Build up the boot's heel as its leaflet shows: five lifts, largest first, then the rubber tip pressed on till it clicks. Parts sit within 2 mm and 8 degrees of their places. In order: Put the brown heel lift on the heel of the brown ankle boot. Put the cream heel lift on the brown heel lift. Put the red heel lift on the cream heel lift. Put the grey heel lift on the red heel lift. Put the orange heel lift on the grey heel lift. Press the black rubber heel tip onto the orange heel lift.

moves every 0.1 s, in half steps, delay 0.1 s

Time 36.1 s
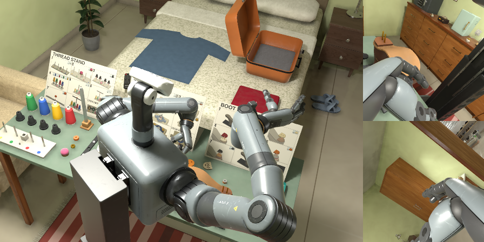C544 R599699491526495597597503474096t517487622i529606623m506607625r482607621e562689368 L507820535428556459442485580023t517481624i526426625m506456575r487460566e445772559

L417538556501534494500e485436532
L416540554503534493500e478454517
L415542552505532489500e468472507
L416544551504530485500
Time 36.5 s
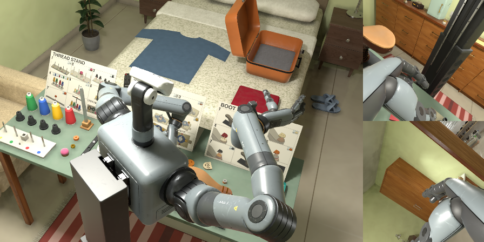C544 R599699492526495597597503474096t517487622i529606623m506607625r482607621e562689367 L488828547424561479463486592023t517481624i526426625m506456575r487460566e440763563

L417546553503530483500
L417546553502530482500
L417546553503528479500
L417548553502526477500
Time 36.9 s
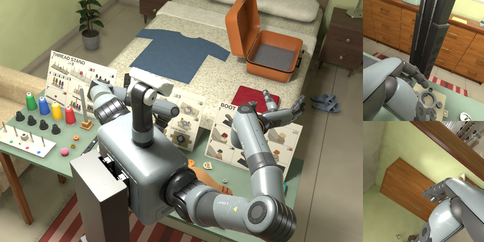C544 R599699492526495597597503475096t517487622i529606623m506607625r482607621e562689367 L472837558429570494479488597023t517481624i526426625m506456575r487460566e434761562

L419548552501524476500
L419550552498522472500
L418550554497522471500
L418550554497522471500
